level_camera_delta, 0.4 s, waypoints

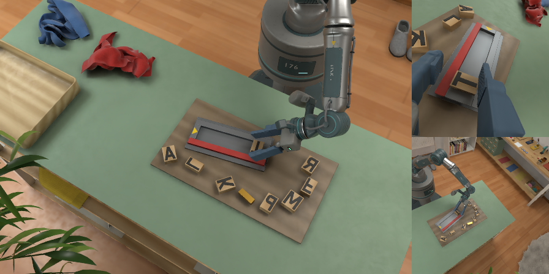R 112 1144 639, -78 59 19, 21 -3 98, 62. Base. Camera 1221, -3 87 49, 100 4 0

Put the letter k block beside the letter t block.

R463484472498442492500 B500500500
